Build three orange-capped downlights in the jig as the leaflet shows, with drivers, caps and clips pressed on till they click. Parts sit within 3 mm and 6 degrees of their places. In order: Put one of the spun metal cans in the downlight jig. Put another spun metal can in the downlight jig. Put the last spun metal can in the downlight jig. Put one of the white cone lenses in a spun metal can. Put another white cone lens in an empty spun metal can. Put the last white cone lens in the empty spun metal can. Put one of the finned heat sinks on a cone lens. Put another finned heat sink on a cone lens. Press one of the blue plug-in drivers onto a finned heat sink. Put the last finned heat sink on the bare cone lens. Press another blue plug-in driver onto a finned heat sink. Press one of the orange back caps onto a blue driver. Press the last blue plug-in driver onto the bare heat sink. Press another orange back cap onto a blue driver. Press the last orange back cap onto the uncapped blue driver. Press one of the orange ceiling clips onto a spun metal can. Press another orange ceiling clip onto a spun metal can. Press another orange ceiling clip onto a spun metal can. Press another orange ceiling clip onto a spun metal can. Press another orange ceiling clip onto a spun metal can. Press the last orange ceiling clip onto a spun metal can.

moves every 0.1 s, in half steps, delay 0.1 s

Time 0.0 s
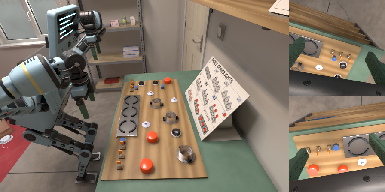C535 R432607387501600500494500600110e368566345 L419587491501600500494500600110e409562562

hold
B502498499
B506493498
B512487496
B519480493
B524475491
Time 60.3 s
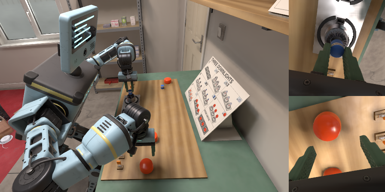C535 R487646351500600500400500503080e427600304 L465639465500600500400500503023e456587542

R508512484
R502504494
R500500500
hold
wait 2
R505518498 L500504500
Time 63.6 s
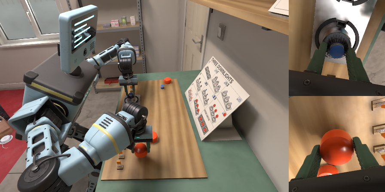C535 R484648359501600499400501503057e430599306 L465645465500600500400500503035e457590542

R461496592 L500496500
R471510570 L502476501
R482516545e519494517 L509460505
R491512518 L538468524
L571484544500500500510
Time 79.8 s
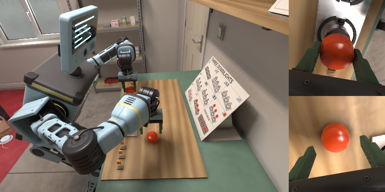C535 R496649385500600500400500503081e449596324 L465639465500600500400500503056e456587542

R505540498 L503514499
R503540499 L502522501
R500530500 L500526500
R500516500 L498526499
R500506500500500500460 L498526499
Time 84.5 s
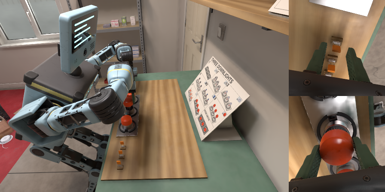C535 R465640436500600500400500503057e461584359 L464648497500600500400500502036e435598569

R498528499 L500518500
R501528498 L500508500500500500464
R501528498
R501540498 L502502501
R501546498e506516502
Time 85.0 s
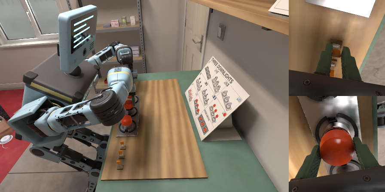C535 R465645436502600500400502503057e462586359 L463651497501600500400501502015e435600569

R501548498e508522503
Re505516498
hold
R500512500
R500502500
R500492500
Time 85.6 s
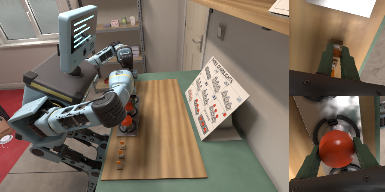C535 R465649436501600500400501503057e463588359 L464651497500600500400500502015e436600569

R500484500
R500486500
hold
R502498501
hold
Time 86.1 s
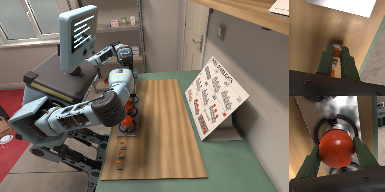C535 R465646436500600500400500503057e462587359 L464651497500600500400500502015e435600569

hold
hold
R500482500
R500466500
R502472501504500499500
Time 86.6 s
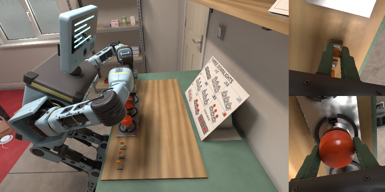C535 R465643436500600500400500503057e462586359 L464651497500600500400500502015e435600569

R502488501509500499500
R500496500508500501500
hold
hold
hold
R502512501e499498502
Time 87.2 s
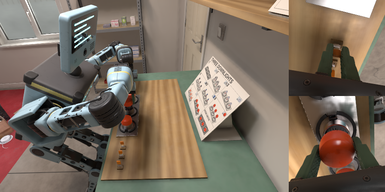C535 R465641436500600505400500503057e461585356 L464651497500600500400500502015e435600569

R499522502
R499524502
R500524500
R500520500
R500514500
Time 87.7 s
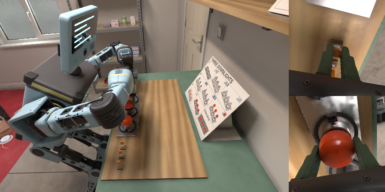C535 R465646436500600505400500503057e462587357 L464651497500600500400500502015e436600569

R500510500
R500508500
R500506500
R500504500500500500515
hold
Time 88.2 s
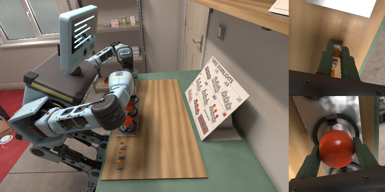C535 R465648436500600505400500503057e462589357 L464651497500600500400500502015e436600569

hold
hold
hold
R502496501497500501500
R501492498494500500500
R501492498494500500500
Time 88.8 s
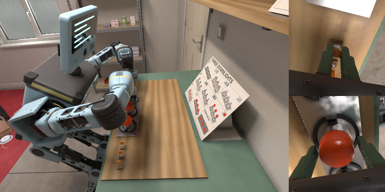C535 R465648436500600504400500503072e463589357 L464651497500600500400500502015e436600569

R500494500494500500500
R500496500
hold
hold
R503500499500500500460
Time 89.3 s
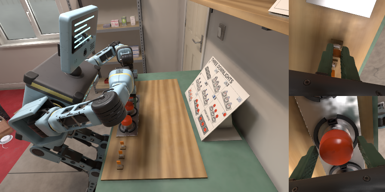C535 R465647436500600500400500503072e462587359 L464651497500600500400500502015e436600569

R502500501500500500460
R500500500500500500460
R500500500500500500490
R500504500500500500490
R500514500500500500490
R500524500
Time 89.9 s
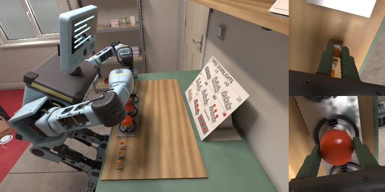C535 R465647436500600500400500503056e462587359 L464651497500600500400500502015e436600569

R500532500
R500536500
hold
R500530500
R500518500
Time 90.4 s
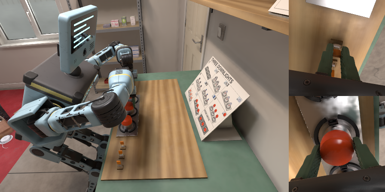C535 R465647436501600501400501502056e463588359 L464651497501600500400501502015e436600569

R500508500e499496502
R500498500
R500492500
hold
hold
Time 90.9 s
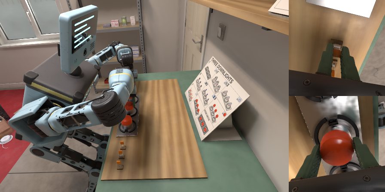C535 R465646436500600500400500503056e462587359 L464651497500600500400500503015e435600569

hold
R500502500
R500506500
R500506500
R500504500500500500516
hold
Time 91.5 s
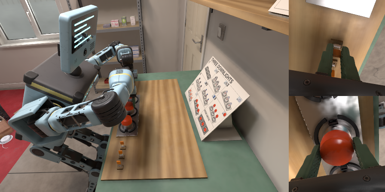C535 R465647436500600500400500503059e462587359 L464651497500600500400500502015e435600569

hold
hold
R500498500 L502498501
R500486500 L502480501
R500468500 L502456494
R499440497 L502436471e518460479
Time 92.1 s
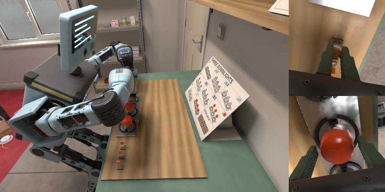C535 R465645436500600500400500503072e462586359 L464648497500600500400500502015e435600569

R498424487 L503424444
R497448448 L505426421
R497486408499500502464e472498411 L505438408
R495508388e466514394 L504448400
R493514387e459522394 L503458395
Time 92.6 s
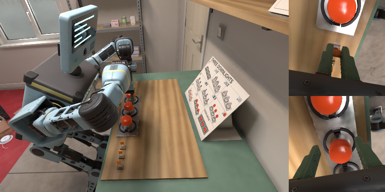C535 R464634422500600500400500503055e457581348 L465630478500600501400500502015e446587555

R495516390e452528396 L504472393
R494516392e444528401 L506492400
R494520392e436530405 L505538434
R494522392 L502582471
R495524401 L500584494
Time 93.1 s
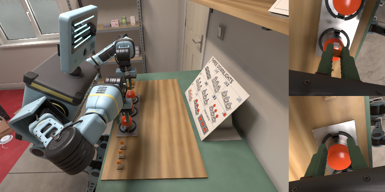C535 R463638394500600500400500503036e443589320 L465628455500600501400500503015e458580532

R496526411 L499560502498500499500e508524503
R498524435500500500500 L499530502
R496520463
R499512485
hold
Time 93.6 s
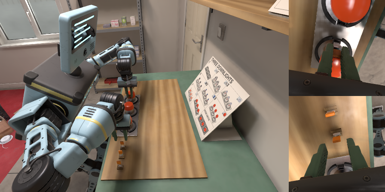C535 R461644374500600500400500503036e428598305 L465642454500600500400500502015e461586532

hold
hold
R499512497 L500506500
R499526496 L499512502
R499530496 L497518501
R499526497 L500522500
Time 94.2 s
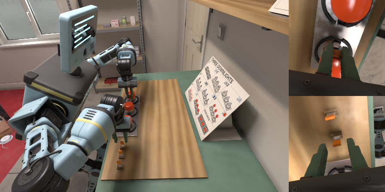C535 R461647373500600500400500503036e427600304 L465643454500600500400500502015e461586532

R500518500 L500526500
R500508500500500500464 L500530500
R502504501 L502536501
L502528501
L502530501
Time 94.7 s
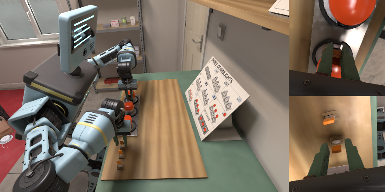C535 R461652373500600500400500503022e427601304 L465647454500600500400500502015e462589532

L501528503
L501518503
R502500501 L501508503
L501500503
L501494503
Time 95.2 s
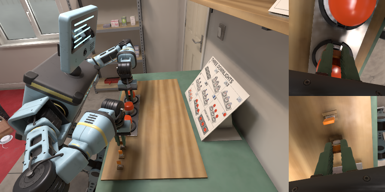C535 R461652373500600500400500503015e427602304 L465647454500600500400500502015e462589532

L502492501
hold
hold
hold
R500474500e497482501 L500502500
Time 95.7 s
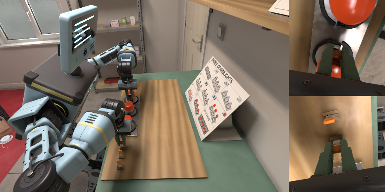C535 R461652373500600500400500503015e427601304 L465647455500600500400500502015e462589532

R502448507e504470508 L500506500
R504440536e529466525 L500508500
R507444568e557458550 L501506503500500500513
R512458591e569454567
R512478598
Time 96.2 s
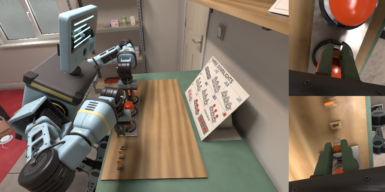C535 R462641378500600500400500503016e433594310 L465647454500600500400500502015e462589532

R509512571
R502536535 L499494497
R501532509 L499478497e494482498
L500456500
L500430513
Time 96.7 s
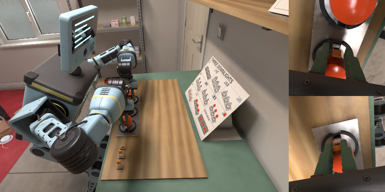C535 R464642396500600500400500503015e445591321 L465646455500600500400500502028e461588532

L500420530500500500508
L497456563
L496500594e456516586
R499500502 L496522611e446530598
L496524611e439534595
